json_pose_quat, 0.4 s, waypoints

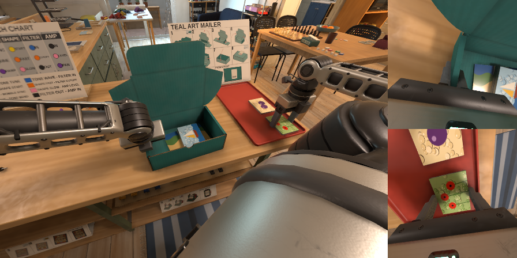R 175 -582 18, 0 0 -100, -41 -91 0, 74. L 430 -141 25, 45 -17 -88, -36 -93 -1, 9. Base. Head -42 46. Camera 100 -54 399, 52 -46 -72, -67 -74 0
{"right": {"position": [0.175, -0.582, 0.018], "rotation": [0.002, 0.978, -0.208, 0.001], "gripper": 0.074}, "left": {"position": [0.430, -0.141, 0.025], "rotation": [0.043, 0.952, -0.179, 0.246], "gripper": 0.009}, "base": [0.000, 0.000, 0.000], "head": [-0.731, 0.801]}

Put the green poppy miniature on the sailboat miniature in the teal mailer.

{"right": {"position": [0.174, -0.582, 0.045], "gripper": 0.068}, "left": {"rotation": [0.044, 0.952, -0.178, 0.246], "gripper": 0.000}}
